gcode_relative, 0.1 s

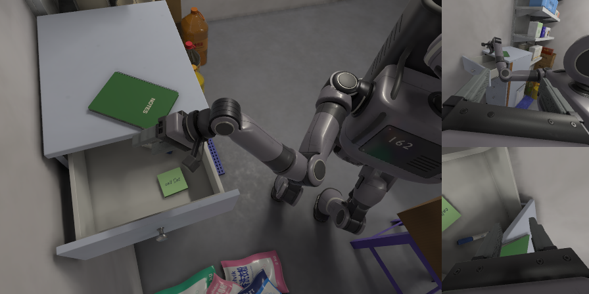R 496 -642 232, 39 -73 -55, 34 -45 83, 52. L 361 97 385, -16 -98 -7, -98 16 -6, 94. Camera 698 -406 767, -46 -13 -88, -43 90 9

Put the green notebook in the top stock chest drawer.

T1 G91 G1 X-16.5 Y-18.2 Z0.5 A0.7 B-0.1 C0.4 S48.6
